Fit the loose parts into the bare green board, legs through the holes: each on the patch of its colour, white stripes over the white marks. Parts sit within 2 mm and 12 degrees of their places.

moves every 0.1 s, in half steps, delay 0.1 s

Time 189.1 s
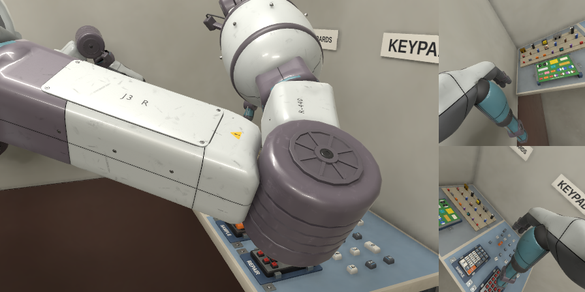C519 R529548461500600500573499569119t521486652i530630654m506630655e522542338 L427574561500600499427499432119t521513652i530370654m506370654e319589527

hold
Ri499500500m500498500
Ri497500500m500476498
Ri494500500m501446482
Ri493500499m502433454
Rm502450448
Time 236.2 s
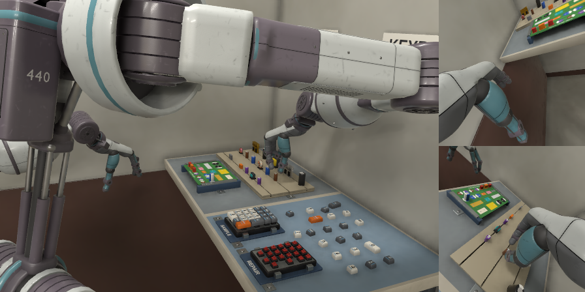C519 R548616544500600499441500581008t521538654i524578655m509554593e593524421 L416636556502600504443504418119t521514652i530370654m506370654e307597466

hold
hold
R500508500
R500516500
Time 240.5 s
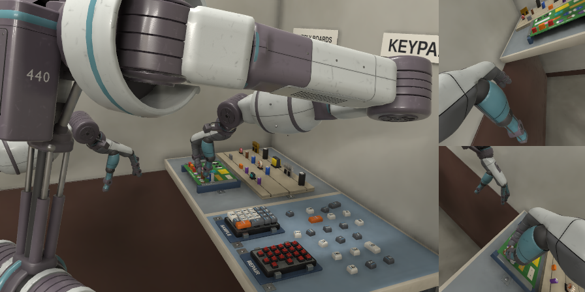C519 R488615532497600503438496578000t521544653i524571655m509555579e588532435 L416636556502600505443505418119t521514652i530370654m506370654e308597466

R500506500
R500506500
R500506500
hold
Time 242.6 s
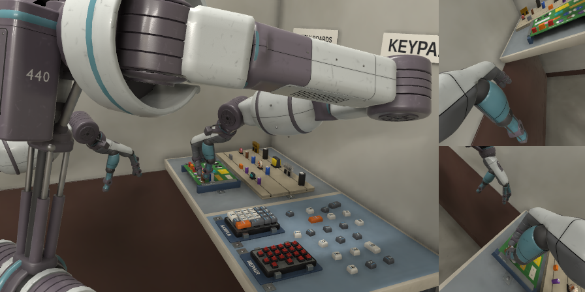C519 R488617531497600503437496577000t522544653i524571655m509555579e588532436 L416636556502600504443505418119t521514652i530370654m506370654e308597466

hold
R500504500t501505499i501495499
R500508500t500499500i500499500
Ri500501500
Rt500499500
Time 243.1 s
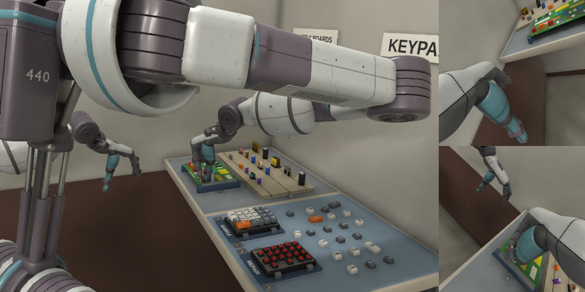C519 R488618531497600503437496577000t521543654i524572656m509555579e588532436 L416636556502600504443505418119t521514652i530370654m506370654e308597466

Rt500499500i500501500
Ri500501500
Rt500496500i499504500
hold
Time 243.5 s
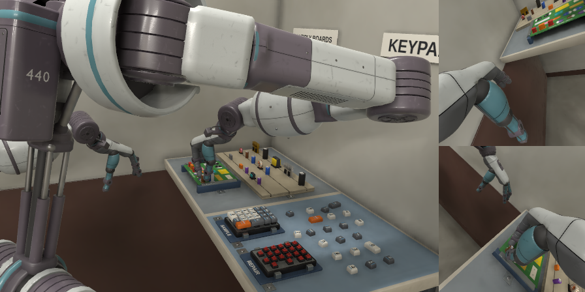C519 R488618531497600503437496577002t521541654i524573656m509555579e588532436 L416636556502600504443505418119t521514652i530370654m506370654e308597466

Rt500498500i499504500m500500502
R500496500t500502500i500500499m500497505
R504484502500504500500t500499500i500502500m500499509
R509468508500512500500i500502500m500500505
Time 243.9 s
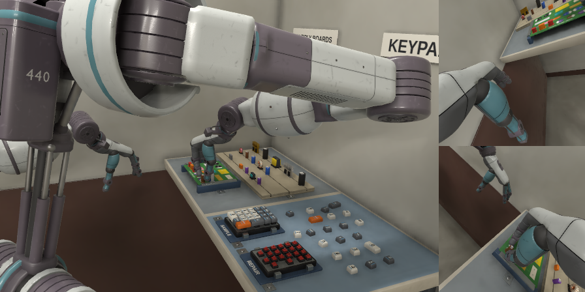C519 R488617531497600503437496577005t521540654i524576655m509554582e588532436 L416636556502600504443505418119t521514652i530370654m506370654e308597466

R530462522499538498500m500500504
R551466538499566498500m500500503
R569478549499586498500m500500503e492544488
R573488554499592498500m500500503e487544506
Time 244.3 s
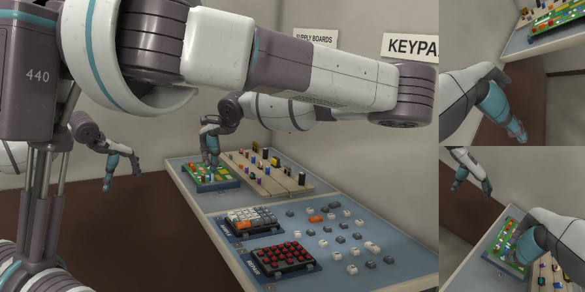C519 R495611537498600502464497593008t521538654i524578655m509553588e588534433 L416636556502600504443505418119t521514652i530370654m506370654e308596466

R572494556499594498500m500500503e480542528
R572500556497594497500e473544542
R574504558497594497500m500501502e466540556
R572510556497594497500e463536564
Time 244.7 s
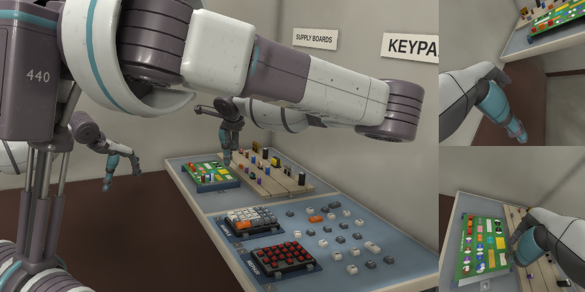C519 R510609547499600501527499596008t521538654i524578655m509554592e585543436 L416636556501600504443505418119t521514652i530370654m506370654e308597466

R567518550497588497500e460536567
R560524546497578497500e459536562
R542526533500556497500e467528544
R524530519500532497500
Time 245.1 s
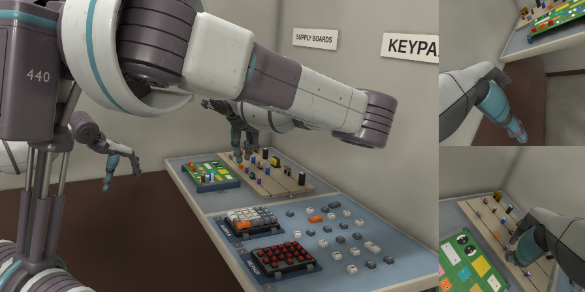C519 R523612557499600500575501566008t521538654i524578655m509554593e578550448 L416636556501600504443504418119t521514652i530370654m506370654e308597466

R510522505500514497500
R504510502
hold
hold
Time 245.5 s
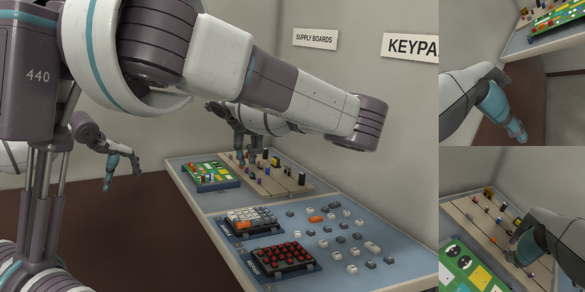C519 R525616559500600500581500559008t521538654i524578655m509554593e575553451 L416636556502600505443505418119t521514652i530370654m506370654e308597466

hold
R500508500
R501516502
R500522500
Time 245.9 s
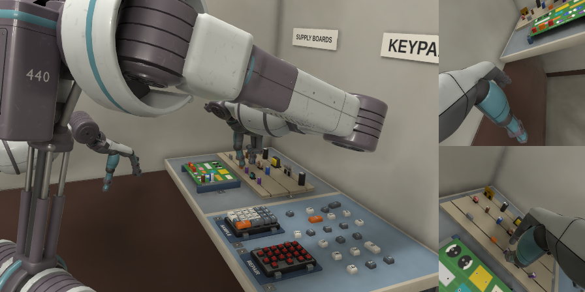C519 R525617559500600500581500559008t521538654i524578655m509554593e574553451 L416636556502600505443505418119t521514652i530370654m506370654e308597466

R500522500
R500516500
R500512500
hold
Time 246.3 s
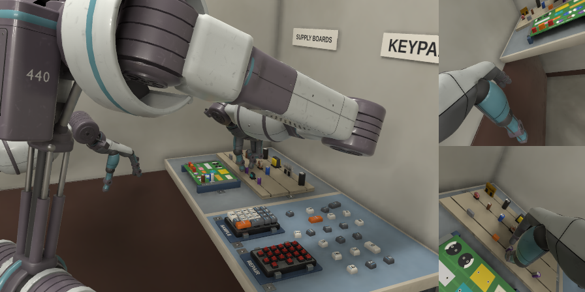C519 R525621559500600500581500559008t521538654i524578655m509554593e574555451 L416636556502600504443505418119t521514652i530370654m506370654e308597466

hold
hold
Rt500503500i500497500
R500502500t500506500i500493500
hold
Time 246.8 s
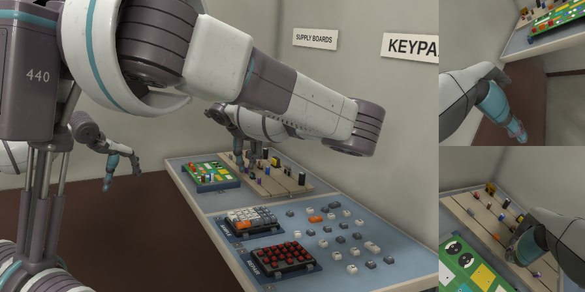C519 R525621559500600500581500559008t521538654i524578655m509554593e573555451 L416636556502600504443505418119t521514652i530370654m506370654e308597466

Rt500506500i501493500
Rt500505500i501493500
Rt501503499i501495499
Rt501506498i501492497m500500498
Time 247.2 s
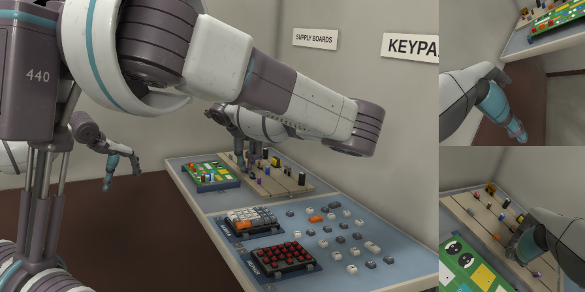C519 R525621559500600500581500559000t521543654i524572656m509554593e573555451 L416636556502600505443505418119t521514652i530370654m506370654e308597466

Rt502510496i502490495m500499496
Rt501511496
R497488500502494499500t501512497i502489497m500500496
R495468497502486499500t501511497m500500496e515476495
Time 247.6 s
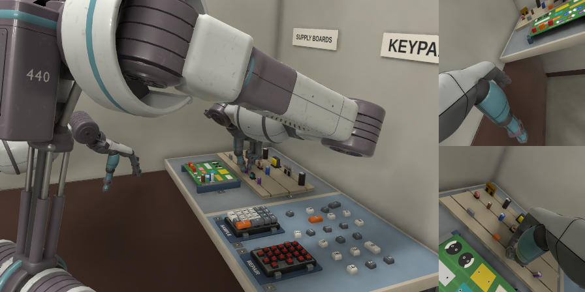C519 R525621559500600500581500559000t521544653i524571655m509554589e573556451 L416636556502600504443505418119t521514652i530370654m506370654e308597466

R484454490500462500500m500500496e530460479
R470454484500428500500e543448455
R459466474500404500500m500500496e549446437
R455476473501394502500e546444434
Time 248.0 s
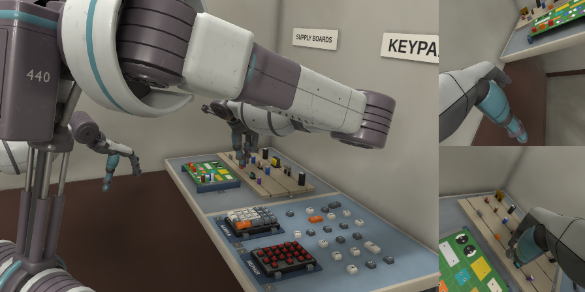C519 R522614558501600500563499578000t521545653i525571656m509554585e578549447 L416636556502600504443505418119t521514652i530370654m506370654e307597466

R455484473503394503500m500500496e538446443
R458488476501398504500e531444460
R460490479501404504500i502488496m500501498e523442478
R463492482501414504500e515444495
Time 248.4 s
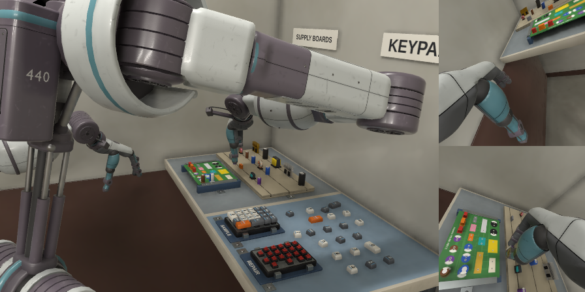C519 R513611552501600501496499600000t521545653i525571656m509554581e586538437 L416636556502600505443505418119t521514652i530370654m506370654e308597466

R467494483501422504500e509442511
R470498484501428504500i501488496m500501499e502440524
R471498485500432503500
R473496487500434503500
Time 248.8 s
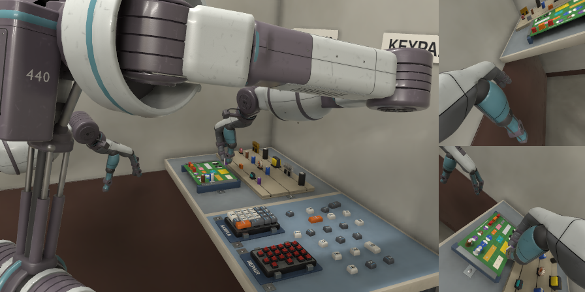C519 R506610548500600502444498583000t521544653i525571656m509555579e588526438 L416636556501600504443504418119t521514652i530370654m506370654e308597466

R471502485498432501500e486534523
R467502483498424501500e476588521
R463504479497416503500e466600532
R459506477497406503500
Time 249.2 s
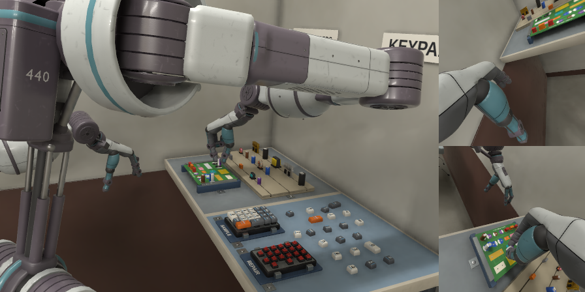C519 R500609545499600502412498547000t521544653i524571656m509556579e586531443 L416636556502600504443505418119t521514652i530370654m506370654e308597466

R456506480498398501500
R452510478498394501500e440518596
R451518477497394500500e434510602
R459520480497410500500e441506588
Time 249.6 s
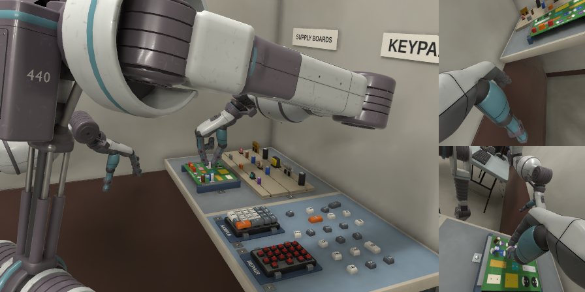C519 R492611540497600500402497482000t521544653i524571656m509556579e577541456 L416636556501600504443504418119t521514652i530370654m506370654e308597466

R470528484497436500500e453510565
R487524491497466500500
R495514497499486498500
hold
